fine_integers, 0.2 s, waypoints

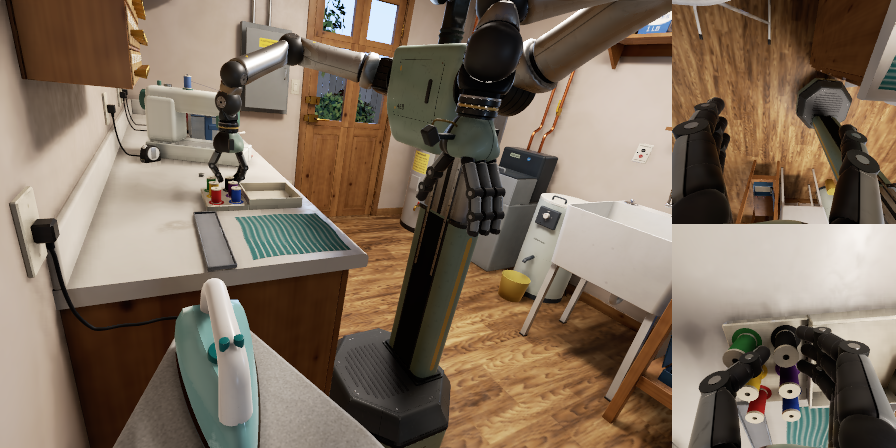R 594 -281 60, -1 1 -100, -100 -1 1, 35, tips 0 -25 145, 23 22 146, 0 28 147, -23 22 146. L 348 438 221, 0 0 -100, 0 -100 0, 126, tips 0 76 145, 23 -74 147, 0 -74 147, -23 -74 147. Base. Camera 771 838 391, -43 -82 -38, -90 42 12
59365,-28115,6017,-22332,22050,178,3523,0,-2540,14463,2303,2206,14608,0,2753,14703,-2303,2208,14608,34838,43782,22087,31395,9,-35,12610,0,7574,14486,2303,-7409,14653,0,-7409,14653,-2303,-7409,14653,0,0,0

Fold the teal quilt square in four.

59367,-28136,6442,-22330,22049,176,3693,0,-2859,14461,2303,2647,14635,0,2771,14644,-2303,2650,14635,34858,43785,22079,31393,9,-35,12610,0,7575,14485,2303,-7410,14652,0,-7410,14652,-2303,-7410,14652,2,5,-5
